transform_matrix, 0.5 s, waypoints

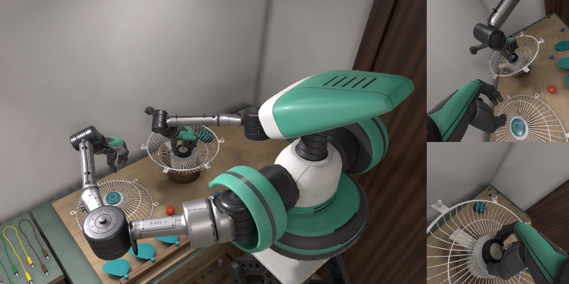R 545 -3 139, 1 0 -100, -3 -100 0, 49, tips 15 14 124, 24 77 125, 7 79 125, -11 43 56, -22 42 51. L 529 273 233, -1 1 -100, -50 87 1, 26, tips 15 -26 124, 24 -67 125, 6 -67 125, -10 -40 66, -21 -39 59. Base. Camera -349 637 1159, 56 -49 -67, -64 -77 4
right matrix: 0.999 -0.031 0.013 0.545 -0.031 -1.000 0.001 -0.003 0.013 -0.001 -1.000 0.139; gripper: 0.049; thumb: 0.015 0.014 0.124; index: 0.024 0.077 0.125; middle: 0.007 0.079 0.125; ring: -0.011 0.043 0.056; little: -0.022 0.042 0.051
left matrix: -0.866 -0.501 -0.005 0.529 -0.501 0.866 0.005 0.273 0.002 0.007 -1.000 0.233; gripper: 0.026; thumb: 0.015 -0.026 0.124; index: 0.024 -0.067 0.125; middle: 0.006 -0.067 0.125; ring: -0.010 -0.040 0.066; little: -0.021 -0.039 0.059
base: 0.000 0.000 0.000

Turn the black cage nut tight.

right matrix: 0.876 0.483 0.004 0.545 0.483 -0.876 0.013 -0.002 0.010 -0.009 -1.000 0.137; gripper: 0.055; thumb: 0.015 0.011 0.125; index: 0.024 0.080 0.125; middle: 0.006 0.083 0.125
left matrix: -0.866 -0.501 -0.005 0.529 -0.501 0.866 0.006 0.272 0.001 0.007 -1.000 0.234
